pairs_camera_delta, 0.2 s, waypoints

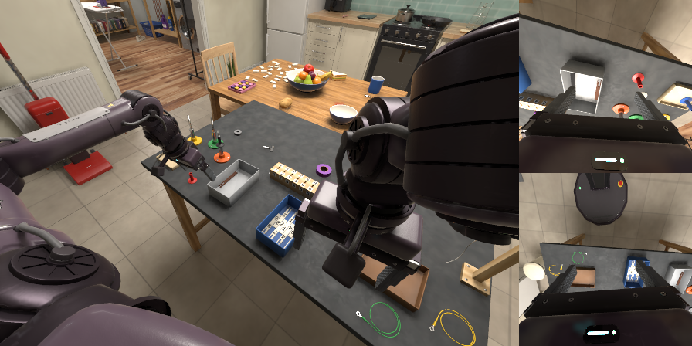R 114 125 322, 0 72 70, -87 -35 36, 110. L -203 -4 742, 22 50 84, -86 -30 41, 110. Camera 635, 0 -72 -70

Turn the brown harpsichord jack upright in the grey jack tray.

R: position x=+0 y=+0 z=+0 rotation rx=+0.1 ry=+0.0 rz=+0.0 | L: position x=+38 y=-8 z=+10 rotation rx=+2.4 ry=+1.5 rz=+3.0
